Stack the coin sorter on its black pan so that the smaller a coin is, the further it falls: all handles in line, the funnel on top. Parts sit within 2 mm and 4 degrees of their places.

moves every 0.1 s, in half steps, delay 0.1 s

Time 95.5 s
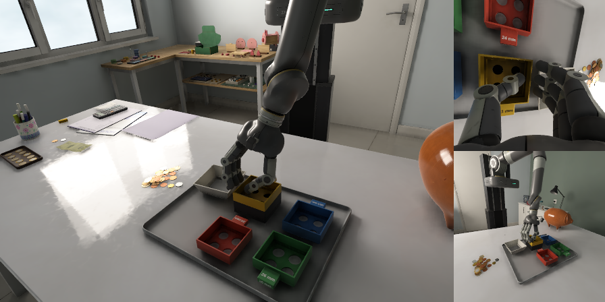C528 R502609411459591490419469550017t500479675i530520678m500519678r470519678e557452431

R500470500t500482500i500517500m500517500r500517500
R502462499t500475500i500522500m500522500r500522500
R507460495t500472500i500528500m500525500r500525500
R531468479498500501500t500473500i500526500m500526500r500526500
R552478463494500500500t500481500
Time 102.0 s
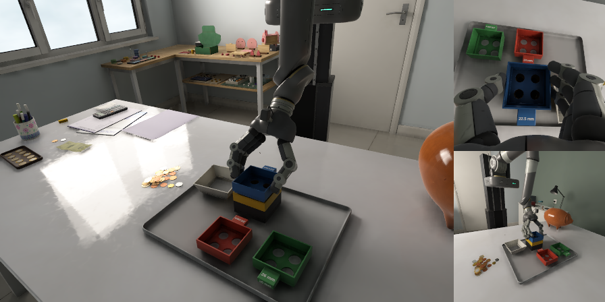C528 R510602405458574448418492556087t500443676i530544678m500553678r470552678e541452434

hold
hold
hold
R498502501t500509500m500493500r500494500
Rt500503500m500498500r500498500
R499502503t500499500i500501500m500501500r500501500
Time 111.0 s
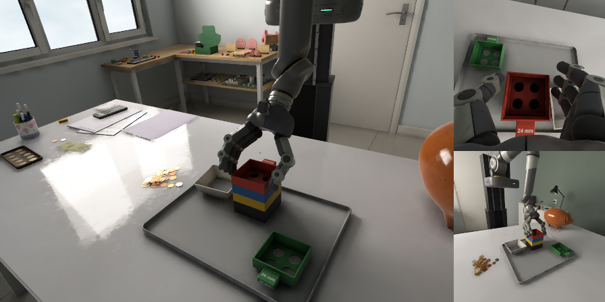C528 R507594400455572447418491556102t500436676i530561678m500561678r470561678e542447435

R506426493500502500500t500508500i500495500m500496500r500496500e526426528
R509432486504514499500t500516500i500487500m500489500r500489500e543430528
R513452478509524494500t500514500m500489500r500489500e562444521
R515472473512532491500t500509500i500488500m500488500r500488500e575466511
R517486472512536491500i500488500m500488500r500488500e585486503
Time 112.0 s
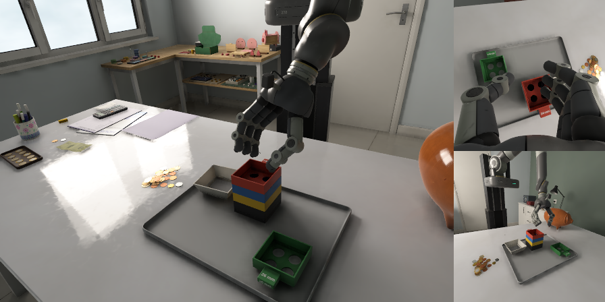C528 R512578393448581473442490581053t500459676i530534678m500535678r470535678e570430441

R509502484502516495500t500512500i500488500m500487500r500487500e496506495
R507508484503520492500t500512500i500495500m500494500r500494500e452502493
R504510483505524491500t500512500i500495500m500494500r500494500e426504492
R506512483507526491500t500503499m500497499r500497499
R511514479508532488500t500510496i500492498m500491498r500491498
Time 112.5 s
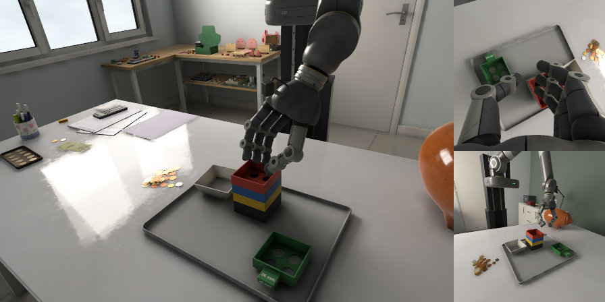C528 R514580388450585486458490590024t500475676i530522678m500522678r470522678e565432440

R514520475507538484500t500503499i500499500m500498499r500498499
R514524471506540483500t500511497i500496499m500495499r500495499
R514526471503542481500t500499502i500502501m500503501r500503501e436550484
R513526473502542482500t500501500i500498500m500499500r500499500e427552490
R511528474502540482500t500496502i500502501m500503501r500503501e426560492
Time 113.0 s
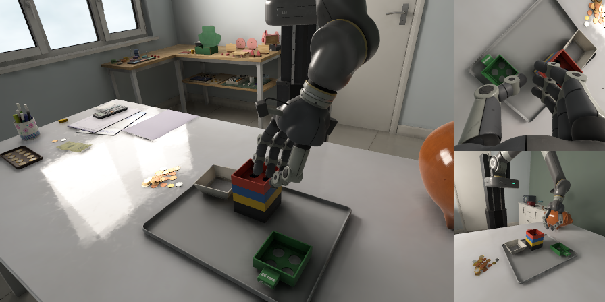C528 R519586381462592508492488599012t500481674i530518677m500517677r470517677e547442436

R511530472501540480500e429566495
R511532472499540481500e433568498
R509536475498540484500e439568504
R508542477496542484500e444576505
R509548479493540483500e451574506
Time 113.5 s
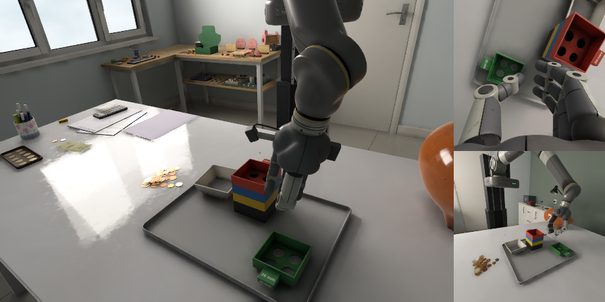C528 R522595374483597519528487595017t500479675i530519678m500519678r470519678e529461435

R507550480492538484500e454572509
R507550484493532488500e464566512
R503548490494526490500e472556511
R503538497495518493500
R499524498497510497500e485524510
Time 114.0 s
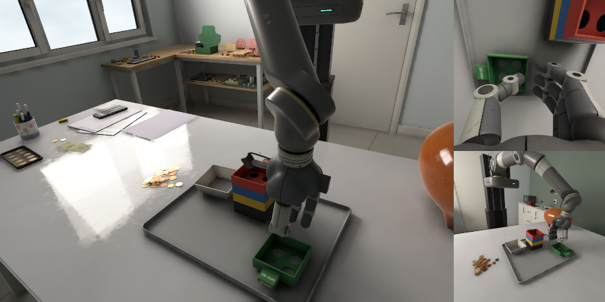C528 R524609370501599517555486582017t500479675i530519678m500519678r470519678e519480437

R502512499
hold
hold
hold
R500510500499500498500
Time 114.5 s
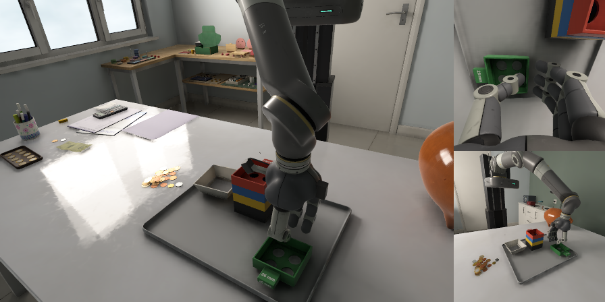C528 R524611370502599515557486581017t500479675i530519678m500519678r470519678e517484438

R500522500e495528504
R500528500e494536507
R500528500t500503500i500496500m500496500r500496500e496536506
R500522500t500504500i500495500m500495500r500495500e498526505
R500512500i500495500m500495500r500495500
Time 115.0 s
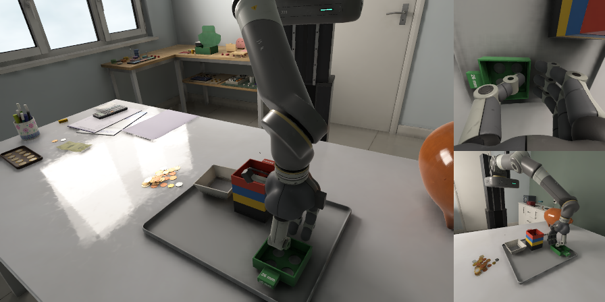C528 R524617370503599516557486581015t500479676i530518678m500518678r470518678e516491439

Rt500504500i500495500m500495500r500495500
Rt500504500i500495500m500495500r500495500
R500500500t500504500i500495500m500495500r500495500
Rt500504501i500495500m500495500r500495500
Rt500504501i500495500m500495500r500495500
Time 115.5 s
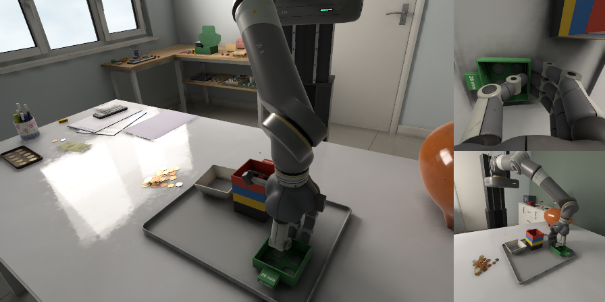C528 R524618370503599515557486581002t500485675i530511678m500511678r470511678e516492439

Rt500500499i500499500m500499500r500499500
R500498500t500510495i500495497m500495497r500495497
R500490500t500520489i500490495m500490495r500490495
R500478500500498500500t500527485i500486493m500487493r500486493
R499456503500490500500r500487494
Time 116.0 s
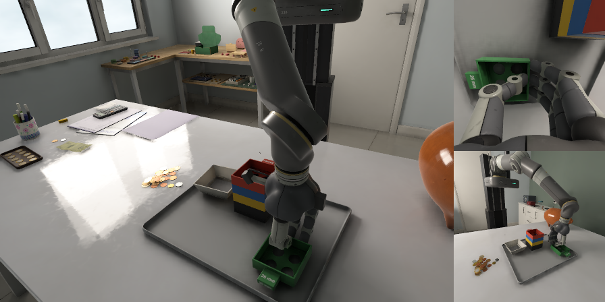C528 R524617370502599515557486581000t500487675i530508678m500508677r470508678e516492439

R499438503500478500500m500487494
R497428503500462500500t500525487
R497426508500448500500
R495430510500442500500
R492438512502442499500
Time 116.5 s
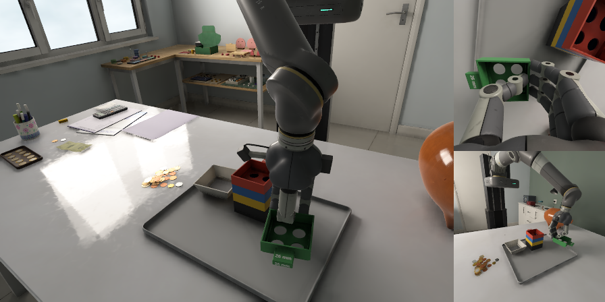C528 R524599371497599514527487595000t500488675i530508677m500508677r470508677e511478442

R491446514502442499500
R489454515501442502500
R489460517501442502500
R489464517500442500500
R488468518500442500500e467480530
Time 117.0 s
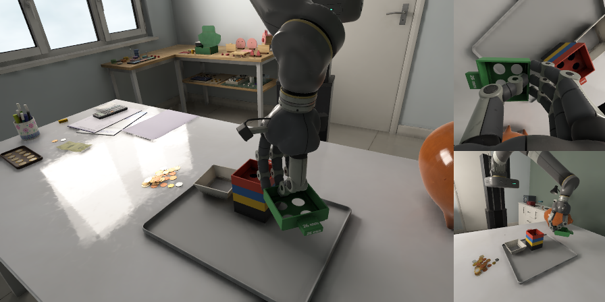C528 R521585375489599511471486595000t500488675i530508677m500508677r470508677e505465447

R486472520500444500500
R486476520502444499500
R488478520500442500500
R486482520500442500500
R485486523500442500500e463498538
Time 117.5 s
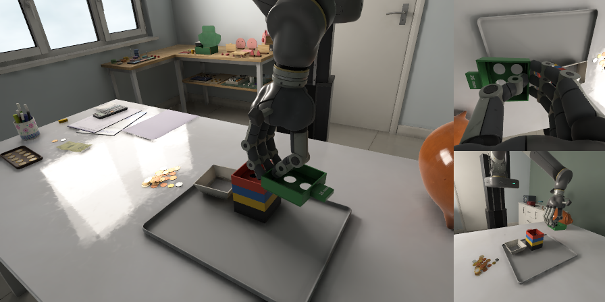C528 R517578380485599503425487565000t500488675i530508677m500508677r470508677e496460456

R485488523500444500500e460504541
R485490521500444500500
R485490521500442500500
R485492523500442500500
R483494524500442500500e464512546
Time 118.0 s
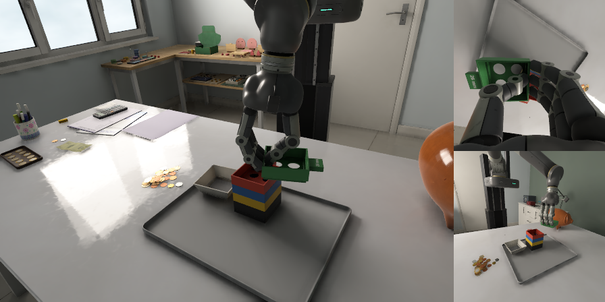C528 R513575386485599494402486515000t500488675i530508677m500508677r470508677e486460467

R483496522500442500500e463520549
R483498522500442500500e467520547
R485500521500442500500e469524547
R485506521500442500500e471528546
R485512521500444500500e473534545
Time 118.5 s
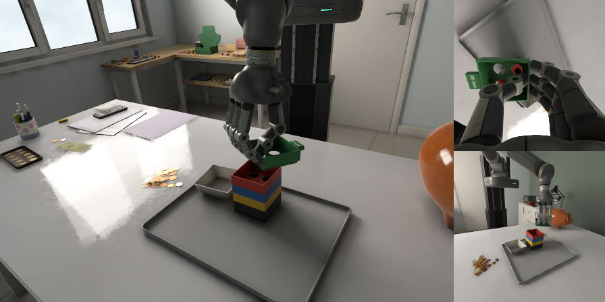C528 R509574392490599487410486460000t500488675i530508677m500508677r470508677e477464480

R486522520500444500500
R488530518499446498500
R492540512500454500500
R494542507500464500500e494548511
R498534501500480500500e494540507
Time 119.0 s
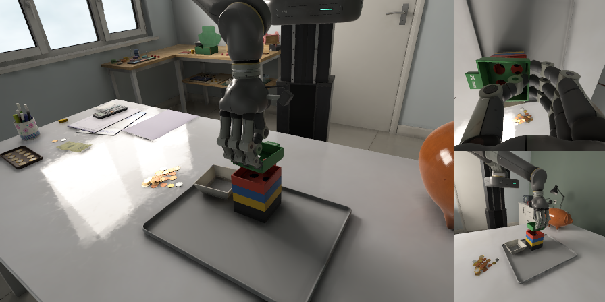C528 R506583396498599484439486422000t500488675i530508677m500508677r470508677e471474490

R500524500
R501512502
hold
R500498500
hold
hold
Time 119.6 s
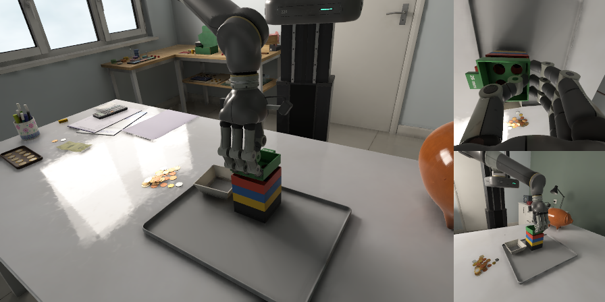C528 R506587396498599483444485419000t500488675i530508677m500508677r470508677e471480491

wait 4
R499502496509500496500
R497506493517502493500
R497506493
R501504497
R501504502
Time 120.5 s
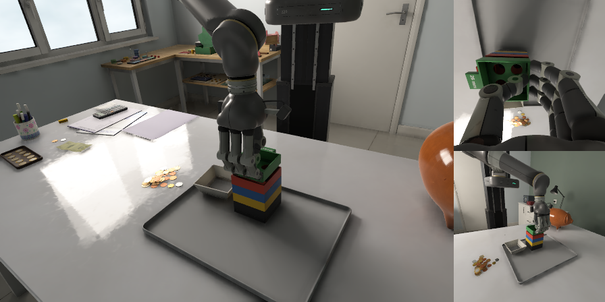C528 R505588395501600491443493418000t500488675i530508677m500508677r470508677e472480487

R500508500
R499512498
R500510500
R501506502
hold
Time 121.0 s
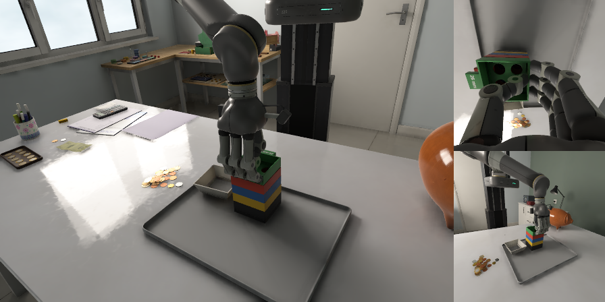C528 R505591395501600491443493418000t500488675i530508677m500508677r470508677e473482486

hold
R500502500t500513494i500493497m500494497r500493497
Rt500499500i500499500m500499500r500499500
Rt500498500i500501500m500501500r500501500
R500504500t500497500i500503500m500503500r500503500
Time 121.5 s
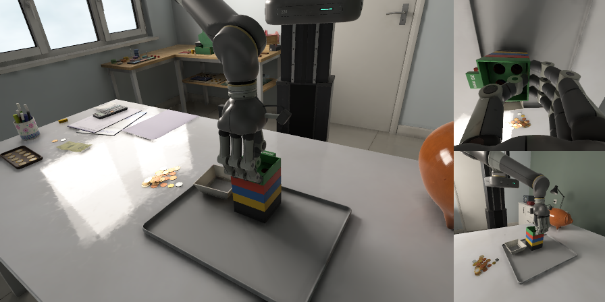C528 R505591395501600490443493418000t500486675i530508678m500509677r470508678e473482486

Rt500497500i500504500m500504500r500504500
Rt500493500i500510500m500509500r500510500
Rt500493500m500508500
Rt500496500
Rt500496501i500505501m500505501r500505501
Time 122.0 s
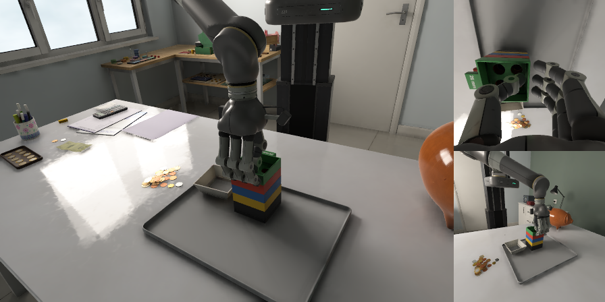C528 R505591395501600491443493418014t500479675i530518678m500517677r470517678e473482486

Rm500504501
R500496500t500495500i500505500m500506500r500505500
R501484502t500487500i500512500m500513500r500512500
R501468504t500480500i500520500m500520500r500520500e495484509
R501452508t500474500i500523500m500524500r500523500
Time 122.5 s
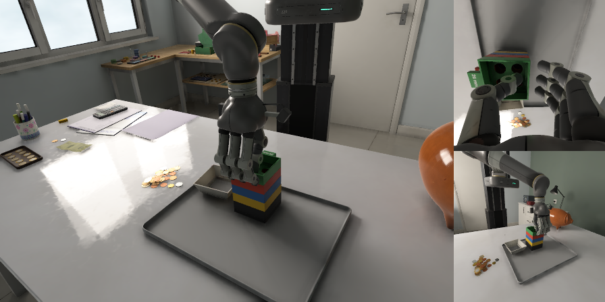C528 R505589396501600491443493418032t500472676i530527678m500527678r470526678e472481486

R497444514t500471500i500527500m500527500r500527500
R488456529499498496500t500470500i500529500m500529500r500529500
R479476545496498491500t500474500i500526500m500525500r500526500
R468494555493496481500r500517499e470528600
R463508560487494473500i500508499
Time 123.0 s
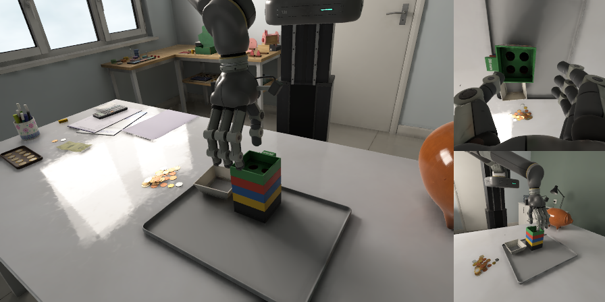C528 R502578403506599488443493418109t500434676i530566679m500566679r470566679e469474496

R463518560484492470500
R464524557484492470500
R467532554485494472500e506584609
R467536552485494474500e516584595
R470542548487494473500e523582575
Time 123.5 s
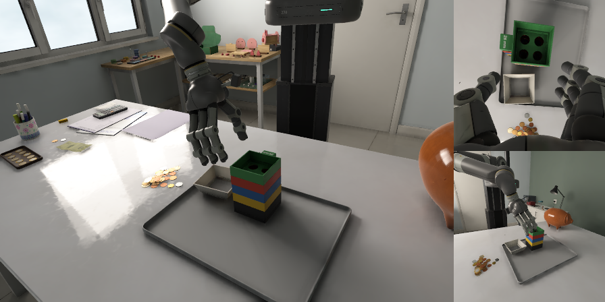C528 R493584419533591475448495415119t500428676i530570678m500570678r470571678e466493529

R472550543488494475500e526578556
R478558537490496480500e526574535
R483562528491496482500
R488562520492496486500
R492558512496498489500e513534495
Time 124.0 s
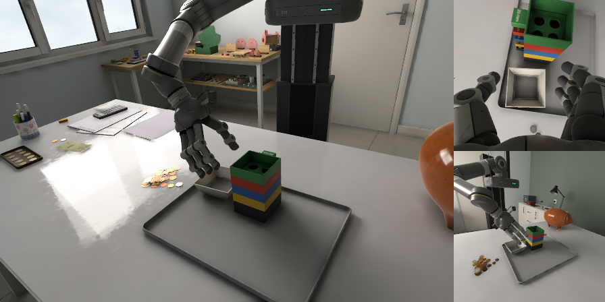C528 R487599429553578467451496413119t500428676i530570678m500570678r470571678e473514543

R496542506498500494500e503512490
R499526503499500498500t500497500i500503500m500503500r500502500e499500492
R501512502e498498494
Rr500502500e499498498
Ri500501500
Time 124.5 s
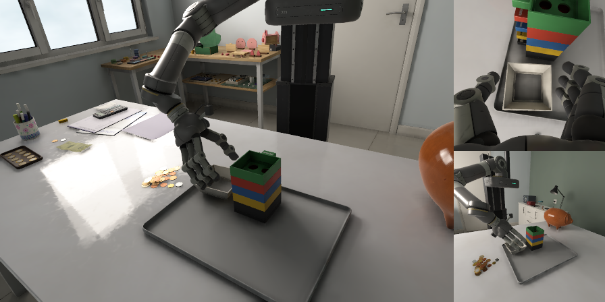C528 R487607430556575466452497412123t500426676i530573678m500572678r470572678e475519542

Rr500501500
R500500500
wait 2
R500514500e495496493
R499528498e497500486
R499534498e498502484
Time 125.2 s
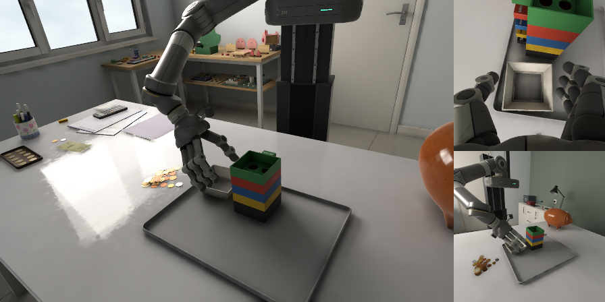C528 R487609430556576466452497412124t500425676i530573678m500572678r470573678e474518541

R502532499t500504500i500496500m500497500r500496500e496498484
R501526502t500512500i500488500m500489500r500488500e497498488
R500516500m500489500r500488500
Rt500509500i500488500m500489500r500488500
R500502500t500500501i500500501m500498500r500499500
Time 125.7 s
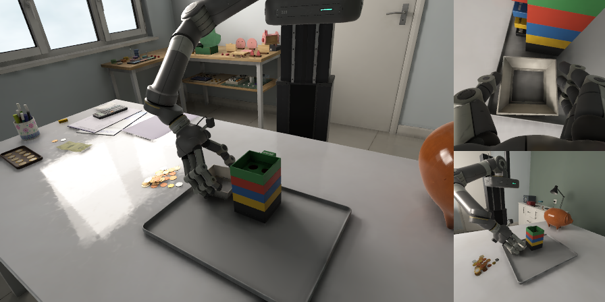C528 R487616430556575466452497413112t500432676i530563678m500567678r470562678e474519537

Rt500512502i500496501m500491501r500496501
Rt500525501i500491501m500485501r500491501
Rt500530499i500487500m500483501r500488500
Rt500531498i500485499m500476500r500484499
Rt500531497i500489499m500473500r500481499
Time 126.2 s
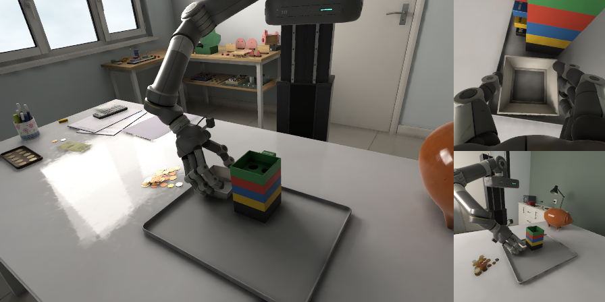C528 R487616430556576466452497413109t500436677i530552679m500569678r470560678e474519537

Rm500471500r500480499
hold
R500490500
R500476500t500528498m500472500r500481499e502502510
R500454500t500526498i500501500m500473500r500482499e505506519
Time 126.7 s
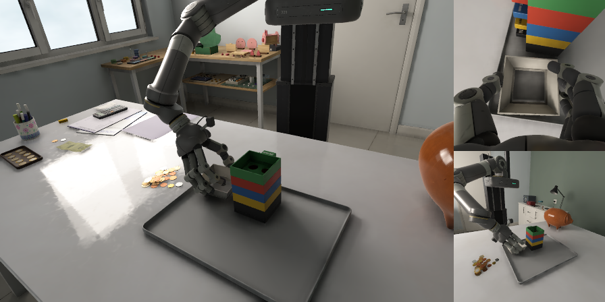C528 R487614430556576466452497413109t500436676i530543678m500569678r470560678e474518538

R502436499t500523499i500503500m500475500r500483499e502496523
R503418497t500521499i500504500m500476500r500484499e494478522
R506406493t500520500i500504500m500477501r500486500e488462518
R511404489t500520500i500503500m500478501r500487500
R516412485t500519500m500479501
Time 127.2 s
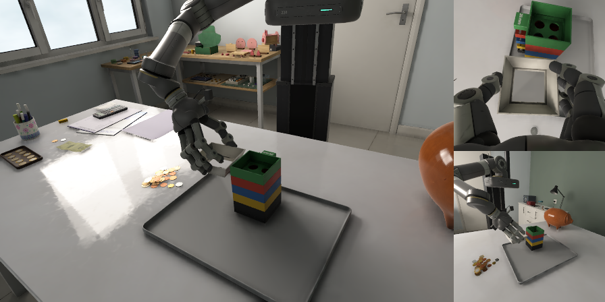C528 R487593429555576466451497413109t500435676i530547678m500568678r470560678e473514544

R522426479501502497500
R526436473500504500500
R533448468500504500500t500521500m500478501
R538460466499504498500
R543472457499504498500
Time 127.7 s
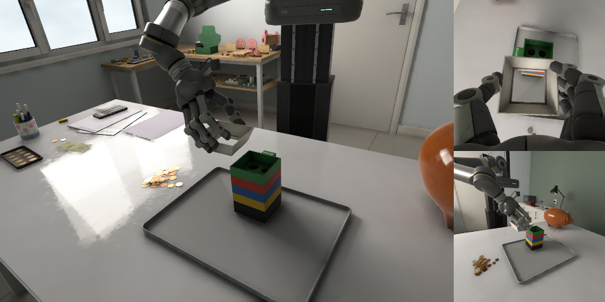C528 R495575422554576465449497414110t500435676i530548678m500568678r470560678e469502542

R549484451500506500500
R556494446500506500500
R558504445500506500500
R544518459500506500500e501516463
R527528475
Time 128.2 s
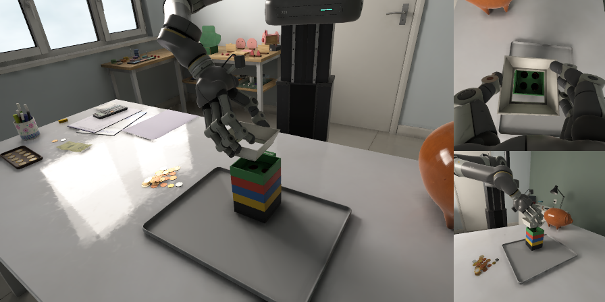C528 R509573408553576463445498417109t500435676i530548678m500568678r470560678e467499531

R513528489
R503522497
hold
hold
hold
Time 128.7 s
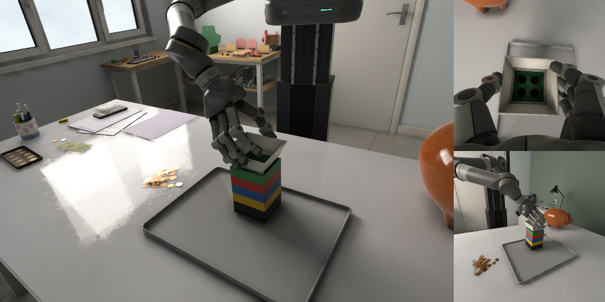C528 R511579405553576462444498417109t500435676i530548678m500568678r470560678e468504528

R500500500
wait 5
R502500499501502502500
R506500500500502504500
R506504500500500504500
R500510500
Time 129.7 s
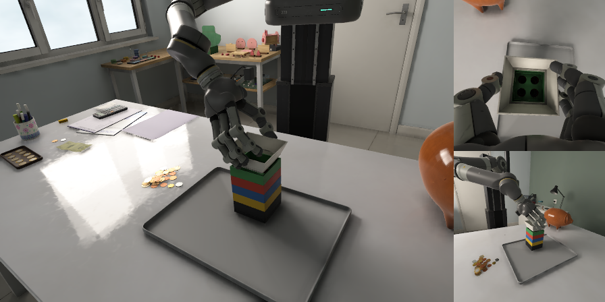C528 R512579405551577462443497418109t500435676i530548678m500568678r470560678e468503528

R497512499
R500510500
hold
hold
R500500500
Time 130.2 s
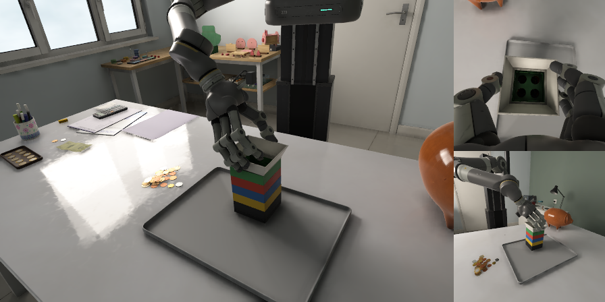C528 R512581405550577462443496418109t500435676i530548678m500568678r470560678e468504527

hold
Rt500516500m500483501r500490500
Rt500505500m500494500r500497500
R500502500t500499500i500501500m500501500r500501500
Rt500498500i500503500m500502500r500502500
Rt500497500i500504500m500503500r500503500
Rt500496500i500505500m500504500r500504500
Rt500490500i500520500m500511500r500512500
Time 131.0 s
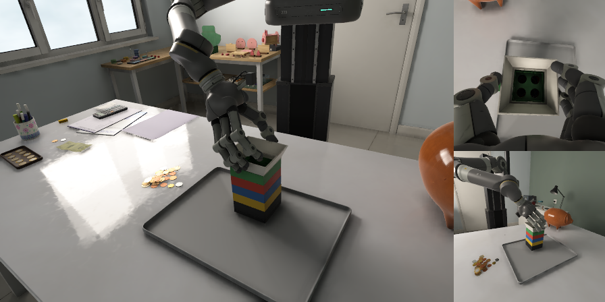C528 R512582405550578462443496418115t500432676i530550678m500571677r470562678e468504527

Rt500488500i500523500m500511501r500514500
Rt500491500i500521500m500507501r500511500
Rm500499500r500505500
Rt500499500m500495500
Rm500495500
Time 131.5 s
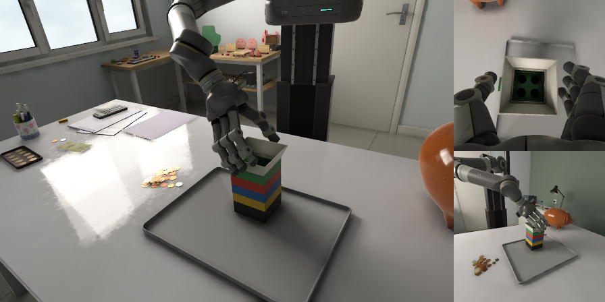C528 R512582405550578462443496418135t500421676i530575679m500580678r470576678e468504527

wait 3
Rt500501500
hold
R500496500
R500492500
hold
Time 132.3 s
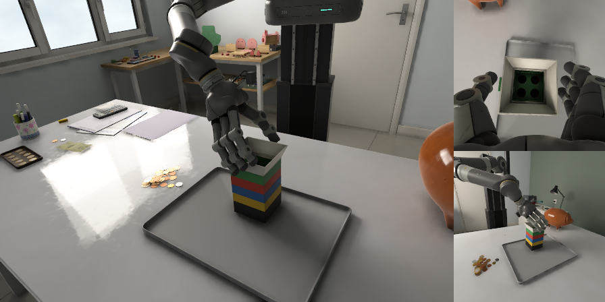C528 R512581405550578462443496418131t500422676i530575679m500576678r470576678e468504527

R500498500
hold
hold
R500484500t500493500i500508500m500507500r500507500
R498468501
R491450504
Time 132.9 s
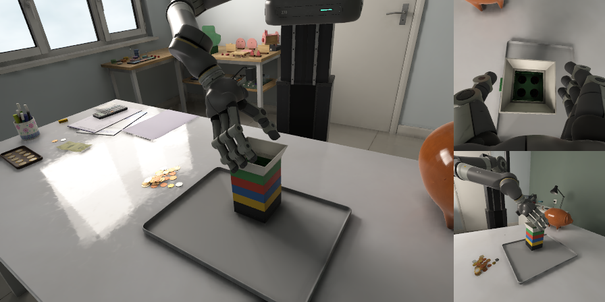C528 R512578405550578462443496418137t500419676i530580679m500580678r470580678e468503527

R482438509
R466434524
R451438534
R452448536e501478540
R460460529
